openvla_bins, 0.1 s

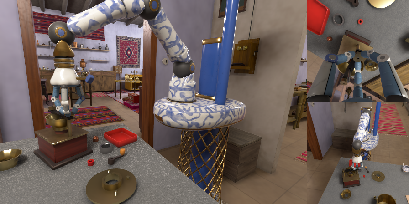R -294 32 565, -2 98 21, -67 14 -73, 19, tips 0 -16 146, 15 9 146, -17 10 146. Base. Camera 1140, 4 -98 -22

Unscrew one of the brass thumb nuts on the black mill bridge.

128 128 128 129 84 119 8 128 128 128 128 128 128 128 128 128 128 128 128
